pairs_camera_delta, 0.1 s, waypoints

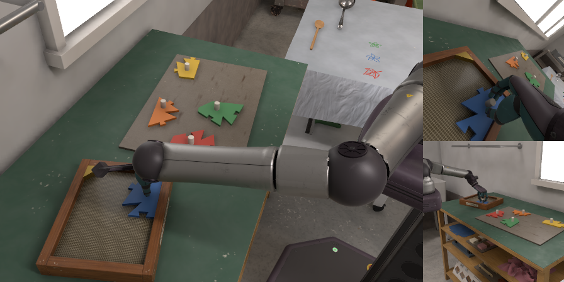R -160 111 926, -6 72 69, -20 -69 70, 21, tips 15 29 124, 23 65 125, 7 64 125, -10 42 57, -22 41 51. Base. Camera 1610, 5 -72 -69

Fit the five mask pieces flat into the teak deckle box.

position x=+0 y=+1 z=+0 rotation rx=-0.1 ry=+0.1 rz=-0.1 grip=+1 thumb thumb_x=+0 thumb_y=+0 thumb_z=+0 index index_x=+0 index_y=+0 index_z=+0 middle middle_x=+0 middle_y=+0 middle_z=+0 ring ring_x=+0 ring_y=-1 ring_z=+4 little little_x=+0 little_y=-1 little_z=+4 | base forward=+0 left=+0 turn_left=+0.0
